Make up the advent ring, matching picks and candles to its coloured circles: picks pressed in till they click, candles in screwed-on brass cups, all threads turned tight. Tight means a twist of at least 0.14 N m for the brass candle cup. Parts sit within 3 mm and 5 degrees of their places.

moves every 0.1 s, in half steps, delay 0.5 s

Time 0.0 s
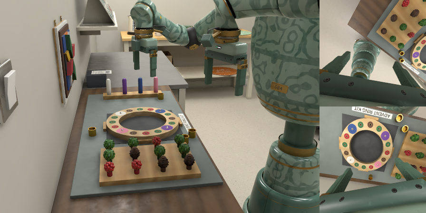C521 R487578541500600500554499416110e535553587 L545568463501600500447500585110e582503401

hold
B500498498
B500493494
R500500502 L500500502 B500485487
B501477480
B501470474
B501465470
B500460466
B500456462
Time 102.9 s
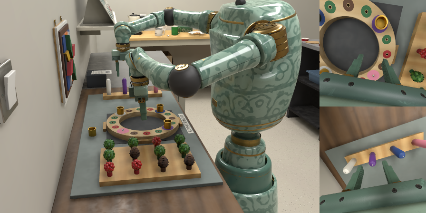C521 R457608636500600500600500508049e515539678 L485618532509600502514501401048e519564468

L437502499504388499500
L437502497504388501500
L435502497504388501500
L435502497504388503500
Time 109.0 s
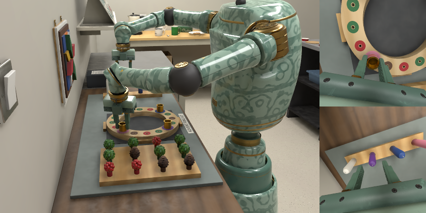C521 R457608636500600500600500508049e515539678 L467627526505598520598499481028e519562468

L500498500500492500500
L500496500498456500500
L498496498494418501500
L500498498492396498500
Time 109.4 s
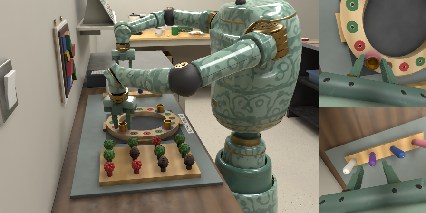C521 R457608636500600500600500508049e515539678 L467628526505598520598499480040e519562468

L500498498495390497500e492468498
L500498500495390497500
L500498500495390495500
L500498498497390493500
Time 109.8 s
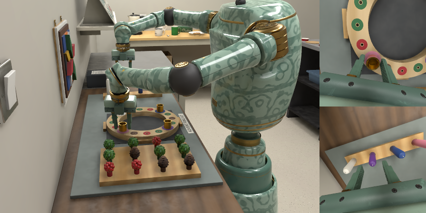C521 R457608636500600500600500508049e515539678 L467627526500598519600499503040e519562467

L500498498497390493500
L502500500497390493500
L502498498499390494500
L502498498501390494500
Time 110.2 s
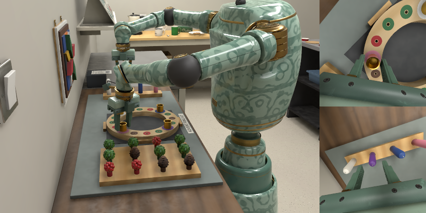C521 R457608636500600500600500508049e515539678 L467627526491599509567499574040e518556466

L500498500503390495500
L502500500505390495500
L502498500505390495500
L502498498507390497500
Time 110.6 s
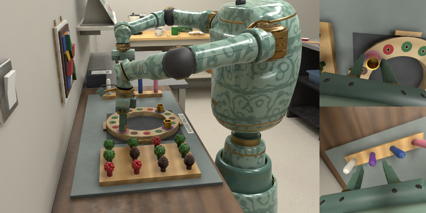C521 R457608636500600500600500508049e515539678 L467628526492600499491500600040e515551471

L500498498506398499500
L500498500504436499500e497484504
hold
L500498500500496500500
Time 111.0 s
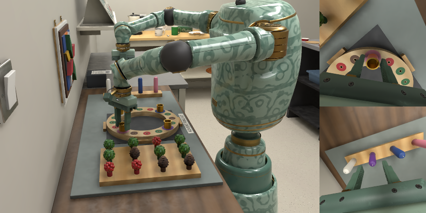C521 R457608636500600500600500508049e515539678 L467628526498600497421500561040e513548475

L502500500500500500500
hold
hold
hold
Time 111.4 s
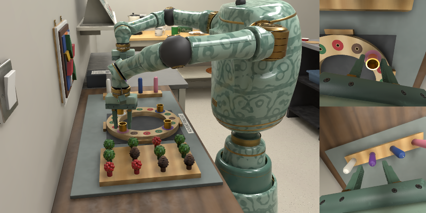C521 R457608636500600500600500508049e515539678 L467627525501600500400501506040e513544476

hold
L502500500
hold
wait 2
L500500500500500500460
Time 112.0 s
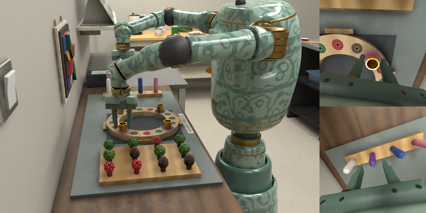C521 R457608636500600500600500508049e515539678 L467627526501600500400501506040e512544476

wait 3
L500498500500526500500
L500498500500572500500
L500500500500602500500
L500500500500610500500
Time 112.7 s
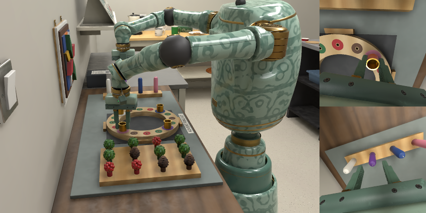C521 R457608636500600500600500508049e515539678 L467628526501600500400501506029e512544476

L502500500500610500500
L502498500500610500500
L502498500500612500500
L502498502500612500500
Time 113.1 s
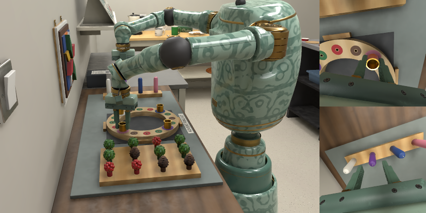C521 R457608636500600500600500508049e515539678 L467628526501600500405501530029e513546476

L502498502500610500500
L502498502502610500500
L502498500502610500500
L502498500500610500500e504514499
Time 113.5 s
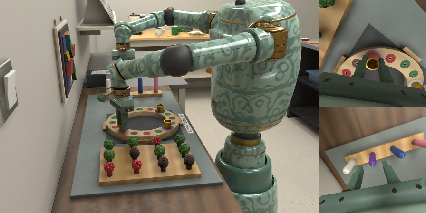C521 R457608636500600500600500508049e515539678 L467628526501600500457500590029e514551474

L502498500500610500500
L502498500500610500500
L502498500500610500500
L502498500500612500500
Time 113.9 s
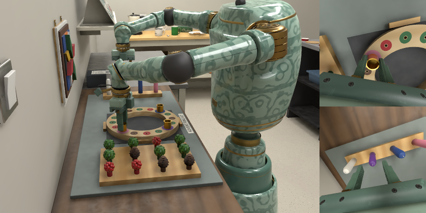C521 R457608636500600500600500508049e515539678 L467628526501600500538500593029e515556474

L502498500500612500500
L502498500500610500500
L502498500500610500500
L502498500500610500500
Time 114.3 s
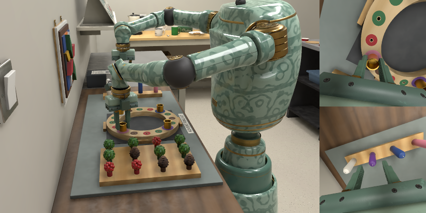C521 R457608636500600500600500508049e515539678 L467628526501600500594500535029e515559474

L502498500500610500500e502508500
L502498500500610500500
L502498500500612500500
L502498500500612500500
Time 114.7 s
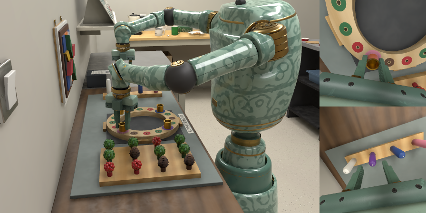C521 R457608636500600500600500508049e515539678 L467628526500600500589500455029e517563474

L502498500500610500500
L502498500500610500500
L502498500500610500500
L502498500500610500500
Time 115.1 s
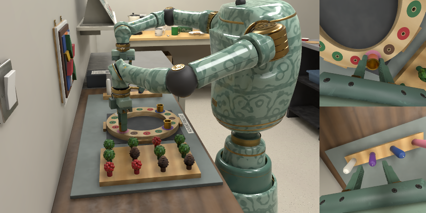C521 R457608636500600500600500508049e515539678 L467628526500600500527500404029e517565474

L502498500500586500500
L502498500500542500500
L502498500500512500500
hold
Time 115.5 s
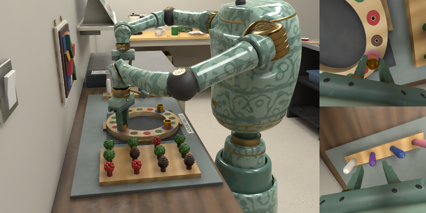C521 R457608636500600500600500508049e515539678 L467628526500600500448501415029e518569474

hold
L502498500500500500511
hold
hold
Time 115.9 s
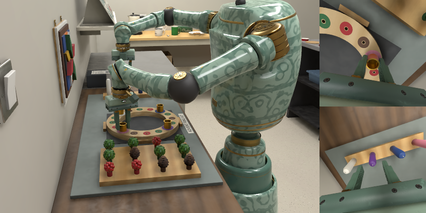C521 R457608636500600500600500508049e515539678 L467628526501600500409501459029e519571475

hold
L500500500500476500500
L500500500500434500500
L500500500500404500500
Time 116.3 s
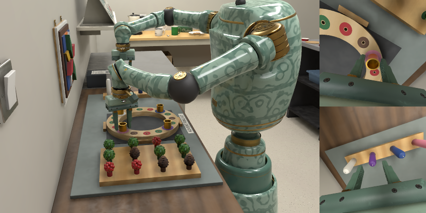C521 R457608636500600500600500508049e515539678 L467628526501600500408501460040e519571475

L500500500500392500500
L502500500500390500500
L502498500500390500500
L500498500500390500500
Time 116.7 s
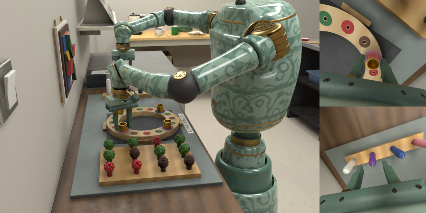C521 R457608636500600500600500508049e515539678 L467628526501600500415501448040e519571475

L500498500500388500500e494478499
L500498500500388500500
L500498498500390500500
L502500500500390500500
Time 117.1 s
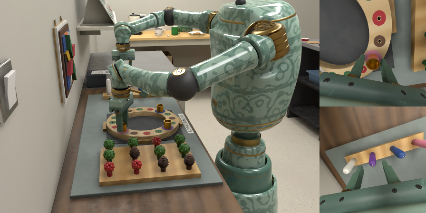C521 R457608636500600500600500508049e515539678 L467628526501600500478500402040e518568474

L502500500500390498500
L500498500500390498500
L500498500500390500500
L502498500500390500500
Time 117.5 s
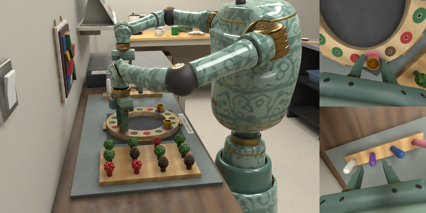C521 R457608636500600500600500508049e515539678 L467628526500600500557500418040e517564474

L502498500500390500500
L500498500500390500500
L500500500500390500500
L500498498500390500500e494478501
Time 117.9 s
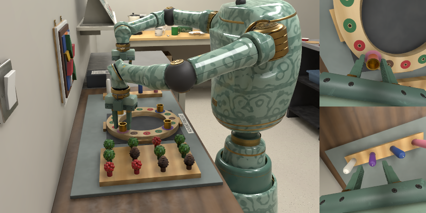C521 R457608636500600500600500508049e515539678 L467628526501600500599499486040e516562474

L502498498500390500500
L500498500500388500500
L500498500500388500500
L502498500500390500500
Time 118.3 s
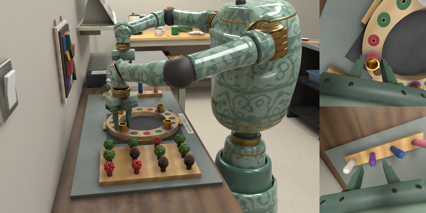C521 R457608636500600500600500508049e515539678 L467628526500600500577499563040e515559474

L502498500500390500500
L500498500500390500500e494476507
L502500500502390500500
L502498500502390500500
